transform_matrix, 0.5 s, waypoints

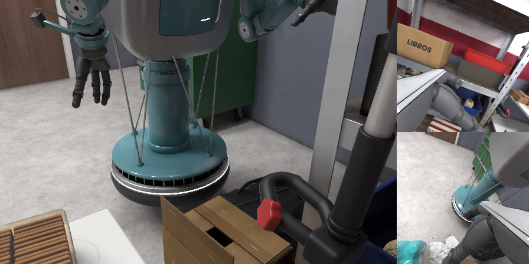R 310 -368 627, 10 -31 -94, -72 64 -29, 96, tips 15 -12 123, 21 106 124, 4 106 125. L 519 129 774, 39 -81 -44, -91 -41 -4, 96, tips 15 12 123, 21 -106 124, 4 -106 125. Camera 1014 -559 883, -74 51 -44, 57 82 -1
right matrix: -0.691 -0.715 0.103 0.310 -0.705 0.637 -0.312 -0.368 0.158 -0.288 -0.944 0.627; gripper: 0.096; thumb: 0.015 -0.012 0.123; index: 0.021 0.106 0.124; middle: 0.004 0.106 0.125
left matrix: 0.151 -0.909 0.389 0.519 -0.420 -0.415 -0.807 0.129 0.895 -0.041 -0.444 0.774; gripper: 0.096; thumb: 0.015 0.012 0.123; index: 0.021 -0.106 0.124; middle: 0.004 -0.106 0.125

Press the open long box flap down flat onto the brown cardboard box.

right matrix: -0.914 0.384 -0.132 0.357 0.383 0.923 0.039 -0.355 0.137 -0.015 -0.990 0.601
left matrix: 0.150 -0.909 0.389 0.518 -0.420 -0.415 -0.807 0.129 0.895 -0.042 -0.444 0.774
